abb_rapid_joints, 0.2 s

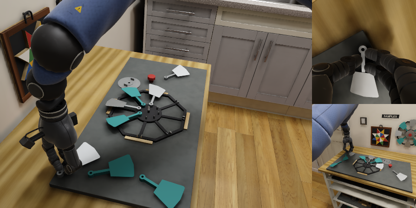R joints -53 143 24 94 -48 26 -155, 816 -461 37, -1 0 -100, 40 -92 0, 3, tips 0 -14 176, 15 11 178, -15 12 178. Torso joints 577. Base. Camera 804 35 609, -34 -72 -61, -92 38 7
MoveAbsJ [-52.7,142.9,24.1,93.5,-47.8,26.3,-154.5], vmax, fine, tool0;
g_MoveTo 3.1;
Set_thumb [0.0,-14.4,176.3];
Set_index [15.2,10.7,177.7];
Set_middle [-15.2,11.6,177.7];
Set_torso [576.6];
Set_base [0.0,0.0,0.0];

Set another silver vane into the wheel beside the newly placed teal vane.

MoveAbsJ [-51.6,143.2,23.9,93.8,-48.3,26.9,-154.5], vmax, fine, tool0;
g_MoveTo 0.0;
Set_thumb [0.0,0.7,169.6];
Set_index [15.2,0.7,173.7];
Set_middle [-15.2,0.5,173.3];
